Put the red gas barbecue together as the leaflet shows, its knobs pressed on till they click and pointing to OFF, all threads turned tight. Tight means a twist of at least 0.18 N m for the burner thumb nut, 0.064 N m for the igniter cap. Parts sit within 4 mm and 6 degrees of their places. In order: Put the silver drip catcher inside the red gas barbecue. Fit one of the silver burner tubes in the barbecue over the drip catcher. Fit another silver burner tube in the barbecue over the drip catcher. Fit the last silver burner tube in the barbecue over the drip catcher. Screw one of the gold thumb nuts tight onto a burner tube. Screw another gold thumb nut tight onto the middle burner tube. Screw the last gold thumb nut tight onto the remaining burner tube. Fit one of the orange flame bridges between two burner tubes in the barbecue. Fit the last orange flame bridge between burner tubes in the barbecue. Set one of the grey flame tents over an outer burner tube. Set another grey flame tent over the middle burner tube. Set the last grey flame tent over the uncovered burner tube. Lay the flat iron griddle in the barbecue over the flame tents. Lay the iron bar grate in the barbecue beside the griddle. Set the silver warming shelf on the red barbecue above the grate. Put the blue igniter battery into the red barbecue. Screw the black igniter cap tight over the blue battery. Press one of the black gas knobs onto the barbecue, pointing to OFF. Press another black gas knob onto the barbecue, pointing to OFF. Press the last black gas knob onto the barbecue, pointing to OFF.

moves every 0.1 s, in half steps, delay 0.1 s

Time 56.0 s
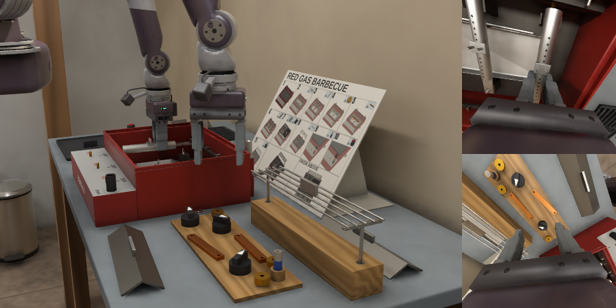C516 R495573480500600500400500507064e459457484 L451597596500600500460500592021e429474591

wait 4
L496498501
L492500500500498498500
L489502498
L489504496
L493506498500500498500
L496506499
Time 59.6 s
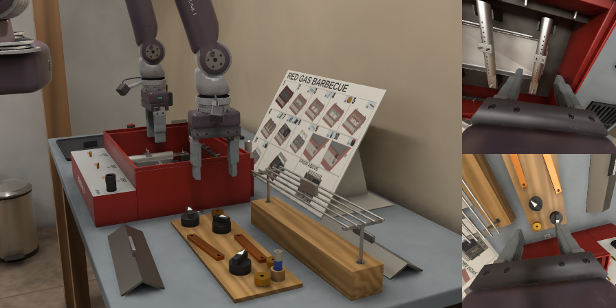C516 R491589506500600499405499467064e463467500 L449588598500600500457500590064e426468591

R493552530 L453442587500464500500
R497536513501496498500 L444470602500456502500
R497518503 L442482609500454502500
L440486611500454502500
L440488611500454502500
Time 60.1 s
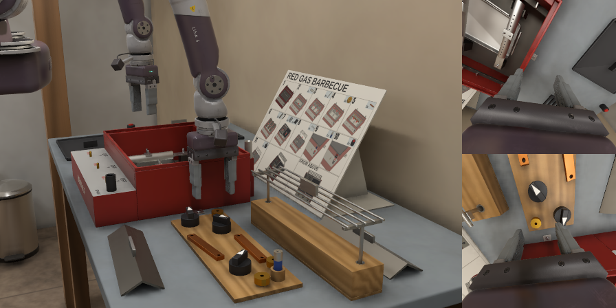C516 R491600512500600500408500460064e466478505 L436576623501600499427501569064e413455607

L440486611500454502500
L441486607502454501500
L445488597502458501500
L458492576502468501500
L473494550502478501500
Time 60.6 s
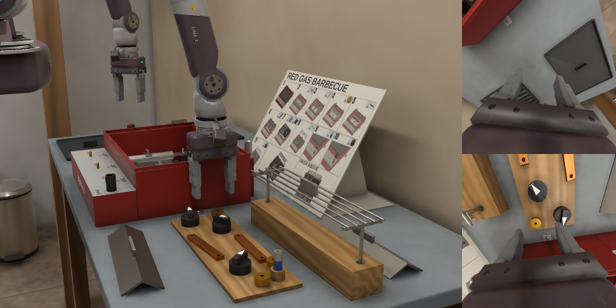C516 R490600512500600500408500460064e465478505 L421573651501600499406501534064e400455624

L485496524502488501500
hold
L498498500
R500498498
L500498500500500500500
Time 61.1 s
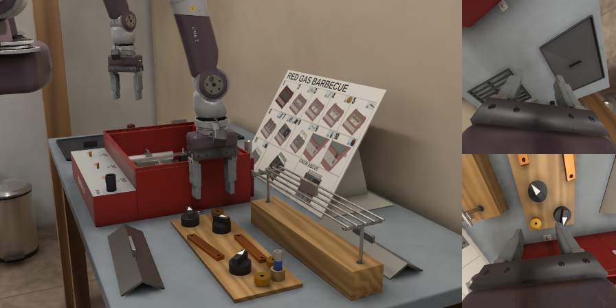C516 R491600512500600500408500460064e465478505 L418573656500600500404500527064e397456627

hold
R500504498500500500478
R504514499
R508526498
R508536498
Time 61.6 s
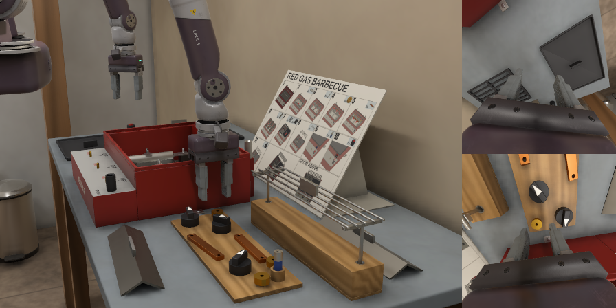C516 R491602512500600500408500460042e466479505 L418573656500600500404500527064e398456627

R505536497
R501530498
R500522498
R500512500
hold
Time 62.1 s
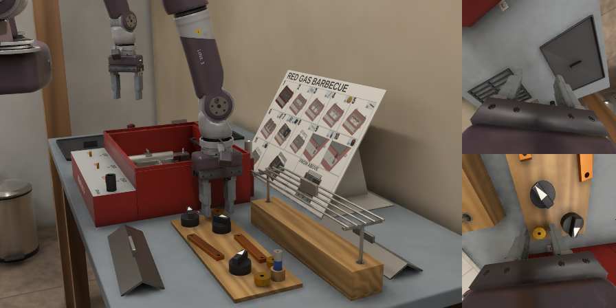C516 R493611511500600500408500460042e468488505 L419573656500600500404500527064e398456627

R498500499 L498498499
R498500499500500500460
R498498499500500500460
R500498498500500500475
hold
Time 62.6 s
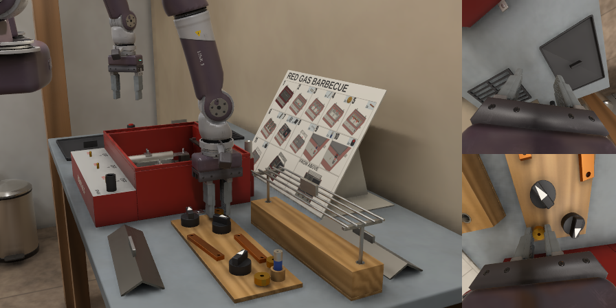C516 R493611511500600500408500460024e468489505 L418573656500600500404500527064e398456627

hold
hold
R498472500
R497444503502498500500
R494414510500494500500
R491394521500488500500
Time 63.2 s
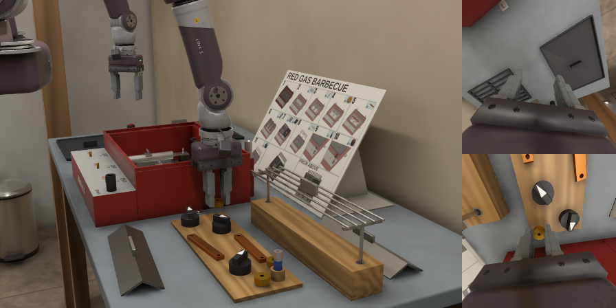C516 R492603512501600500409501459024e467483505 L419573656500600500404500527064e398456627

R485390543500476502500
R480400562500462502500
R472422583500450502500
R468444600500440502500
R465468611500434502500
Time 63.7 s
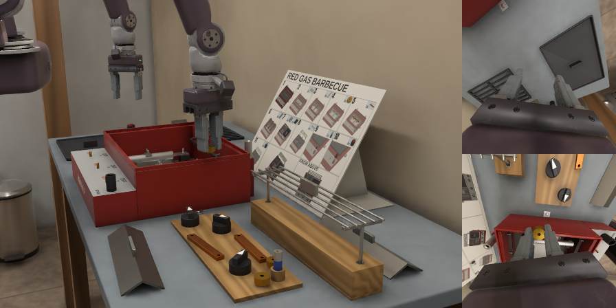C516 R487578528501600500427501431024e457461513 L418573656500600500404500527064e398456627

R462488616500430502500
R462504616502428501500
R464512616502428501500
R464518616502428500500
R462522616502430500500
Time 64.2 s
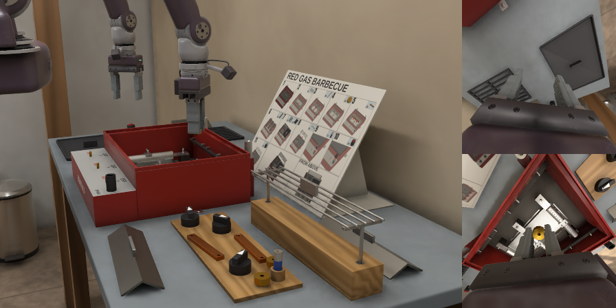C516 R478577560500600499485499401024e449462531 L418573656500600500404500527064e398456627

R461524614502432501500
R461524614502434501500
R463524614502436500500
R464526609504440499500
R470534589504450501500
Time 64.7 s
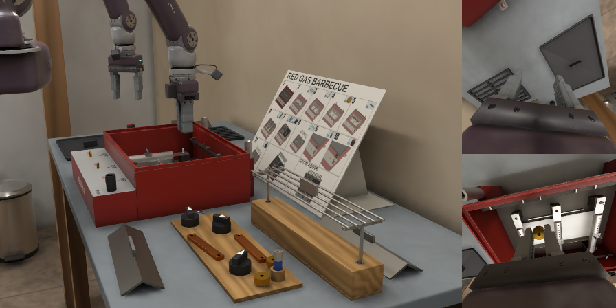C516 R468584591500600499545499411024e441475549 L418573656500600500404500527064e398455627

R477542567502462501500
R486540538502478500500
R493534514
R497518503502498500500 L499498496
hold
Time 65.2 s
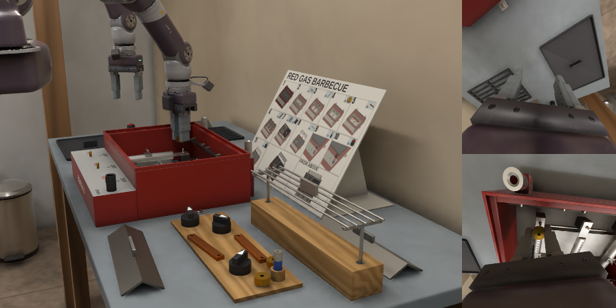C516 R463594603500600499565500424024e437491557 L418573656500600500404500527064e398455627

hold
R499500496
hold
hold
R499496496
hold
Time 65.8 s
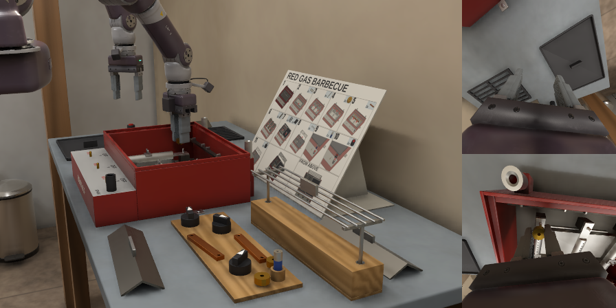C516 R464594603500600500565500424024e437492557 L418573656500600500404500527064e398456627

R499498496
hold
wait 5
R501500498
R505502497502500500500
R506504499
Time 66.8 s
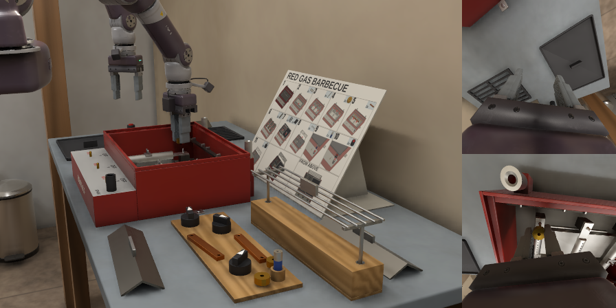C516 R464594603500600500565500424024e437492557 L418573656500600500404500527064e398456627

R504504499502498500500
R501506498
R499508496
R499508496
R500508498
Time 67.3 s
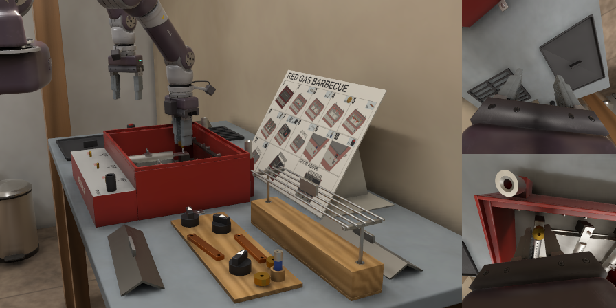C516 R465597603500600501565500424024e438494557 L418573656500600500404500527064e398456627

R500508498
R500508498
R500508498
R500508498
R500498498
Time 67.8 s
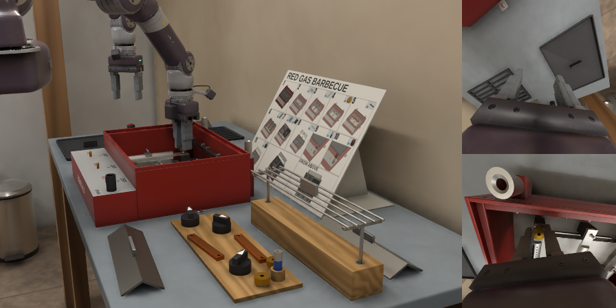C516 R465600603500600501565500424024e438497557 L418573656500600500404500527064e398456627

hold
hold
hold
hold
hold
R500498498502550500500
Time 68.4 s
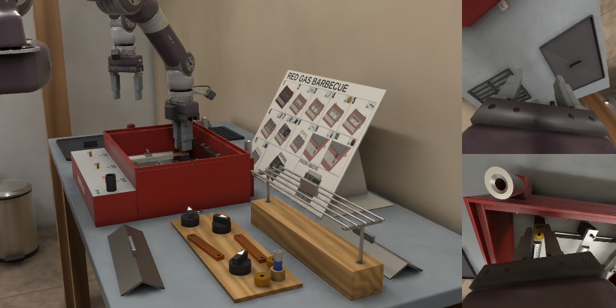C516 R465600603500600501565500424024e438497557 L418573656500600500404500527064e398456627

R500498498502598500500
R498498499500612500500
R498498499500614502500
R498498499502616501500
R498498499502610500500
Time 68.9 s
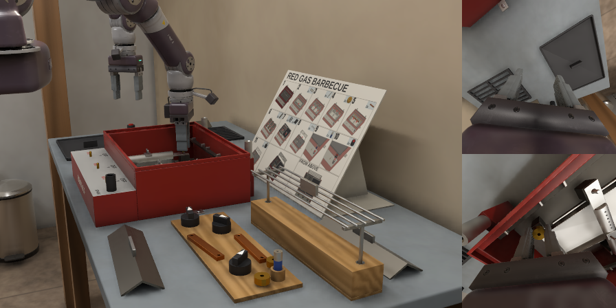C516 R465600603500600501481501402024e438497557 L418573656500600500404500527064e398456627

R498498499502582500500
R498498499502554501500
R498496499500540502500
R498496499500538500500
R500496500502538500500
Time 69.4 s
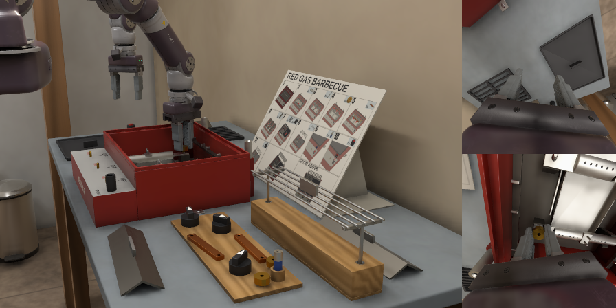C516 R465600603500600501426501432024e438497557 L418573656500600500404500527064e398456627

R500496500502542500500
R500496500502570500500
R500496500502598500500
R500496500502612500500
R500496500502614500500
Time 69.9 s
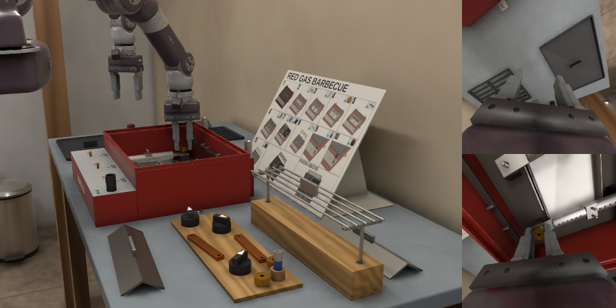C516 R465600603500600500400500493024e438497557 L418573656500600500404500527064e398456627

R500496500502614500500
R500496500502614500500
R500496500502614500500
R500496500502616500500
R500496500502616500500
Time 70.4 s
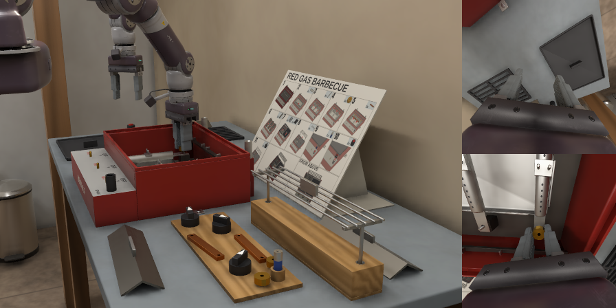C516 R465600603500600500448500585024e438497557 L418573656500600500404500527064e398456627

R500496500502614500500
R500496498502614500500
R501496498502614500500
R501496498502614500500
R500496498502616500500
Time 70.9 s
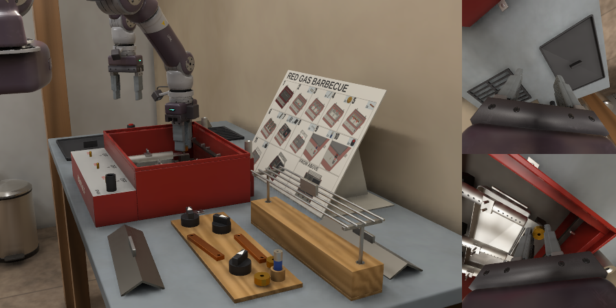C516 R465600603500600500551500586024e438497557 L418573656500600500404500527064e398456627

R500496498502616500500
R500496498502614500500
R500496498502614500500
R500496498502608500507
R500496498500568500500
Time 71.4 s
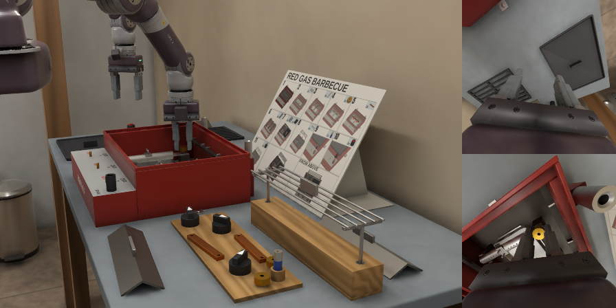C516 R465600603500600501600500495024e438497557 L418573656500600500404500527064e398456627

R500496498500516500510
R500492498500454500508
R499492496500408500500
R499494496500390500500
R497498497500386498500
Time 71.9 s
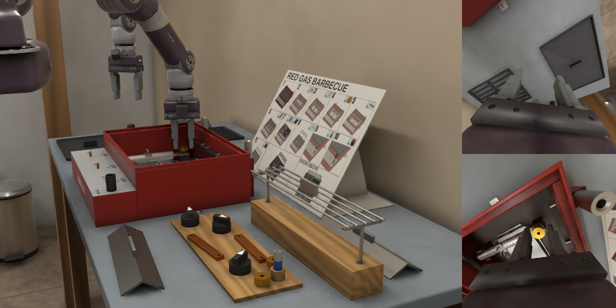C516 R465599604500600501598500521032e438496557 L418573656500600500404500527064e398456627

R497498497500384498500
R499498496500384500500
R499498496500386500500
R500498498500386500500
R500498498500384500500
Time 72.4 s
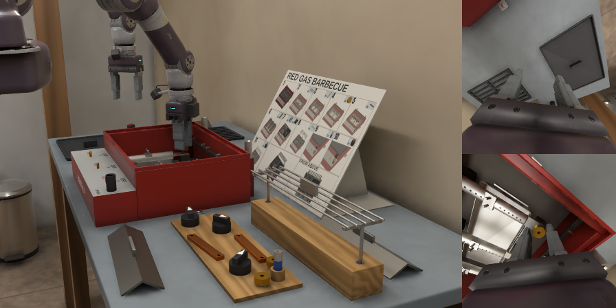C516 R465599603500600501526499596032e438496557 L418573656500600500404500527064e398456627

R499498496500384498500
R497498497500386498500
R498498499498386500500
R500498498498384500500
R499498496500384500500
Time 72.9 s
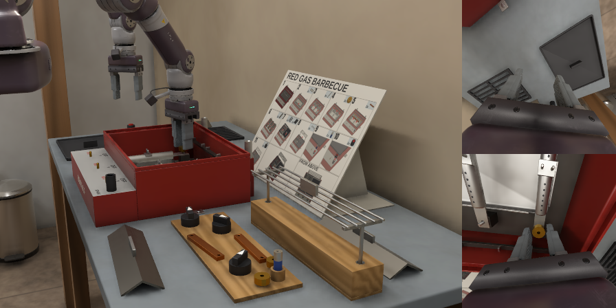C516 R465599603500600501426500567032e438496557 L418573656500600500404500527064e398456627

R499498496500386500500
R500498498500386498500
R500496498500384498500
R497496497500384500500
R497498497500386500500
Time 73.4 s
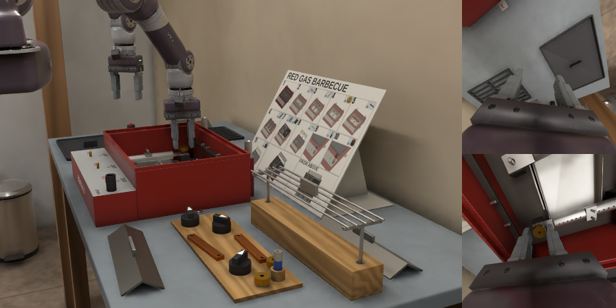C516 R465598603500600501406501465032e438496557 L418573656500600500404500527064e398456627

R500498498500386500500
R500498498500384500500
R499498496500384500500
R499500496500386498500
R500502498501386498500
